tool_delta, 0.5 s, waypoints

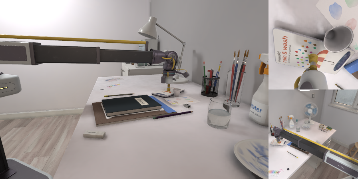R 187 246 850, 0 100 0, -27 0 -96, 0. Camera 252, -1 26 97, 100 2 0

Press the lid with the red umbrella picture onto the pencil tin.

R500500504
